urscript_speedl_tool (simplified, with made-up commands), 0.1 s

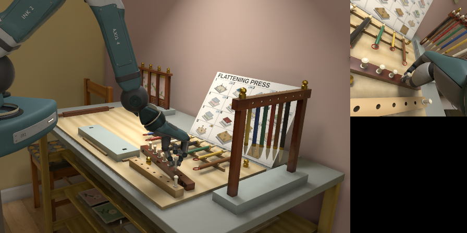R 21 401 905, 6 100 2, 98 -6 18, 0, tips 16 37 124, 16 55 126, 7 45 63. Base. Camera 462, 1 28 96, 100 -5 0

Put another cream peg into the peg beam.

speedl(in_tool([0.000, -0.005, 0.038, 0.00, 0.00, 0.00]), a=5)
rq_move(255)
set_thumb([0.000, 0.000, 0.000])
set_index([0.000, 0.000, 0.000])
set_middle([0.000, 0.000, 0.000])
set_base([0.000, 0.000, 0.00])
